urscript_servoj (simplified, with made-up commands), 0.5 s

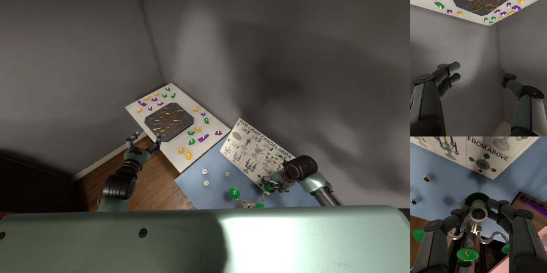R joints -28 37 126 34 -93 133, 269 -330 994, -3 2 -100, -38 -92 -1, 30, tips 0 -25 146, 12 23 146, -12 22 146. L joints -36 12 136 0 -24 -90, 451 243 1176, 96 -8 -25, 13 98 17, 68, tips 0 43 146, 12 -41 147, -12 -42 147. Torso joints 935. Base. Camera 120 -3 1683, 54 -1 -84, -2 -100 0
right: servoj([-0.4968, 0.6542, 2.1990, 0.5962, -1.6172, 2.3298])
right: rq_move(194)
right: set_thumb([0.000, -0.025, 0.146])
right: set_index([0.012, 0.023, 0.146])
right: set_middle([-0.012, 0.022, 0.146])
left: servoj([-0.6243, 0.2158, 2.3749, 0.0026, -0.4276, -1.5718])
left: rq_move(118)
left: set_thumb([0.000, 0.043, 0.146])
left: set_index([0.012, -0.041, 0.147])
left: set_middle([-0.012, -0.042, 0.147])
set_torso([0.935])
set_base([0.000, 0.000, 0.0000])

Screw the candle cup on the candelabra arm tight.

right: servoj([-0.4954, 0.6486, 2.1986, 0.5891, -1.6211, 1.2609])
right: rq_move(189)
right: set_thumb([0.000, -0.026, 0.146])
right: set_index([0.012, 0.024, 0.146])
right: set_middle([-0.012, 0.023, 0.146])
left: set_thumb([0.000, 0.044, 0.146])
